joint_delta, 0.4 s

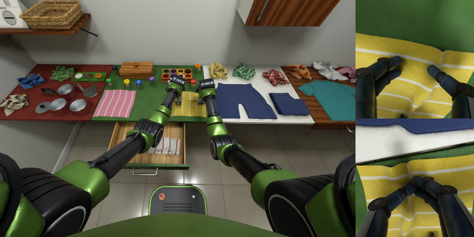R joints -7 31 70 -9 -62 -167, 718 -163 819, -1 0 -100, -100 10 1, 0, tips 0 -8 146, 12 5 148, -12 5 147. L joints -21 44 49 -15 -57 -155, 734 -3 818, -4 0 -100, 100 -1 -4, 43, tips 0 30 145, 12 -30 147, -12 -30 147. Torso joints 573. Base. Head 0 57. Camera 104 -1 1565, 54 0 -84, 0 -100 0

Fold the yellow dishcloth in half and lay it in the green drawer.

R500501497500501500500t500509496i500491496m500493497 L500501491499507502494t500498501i500505500m500504500 B500500500
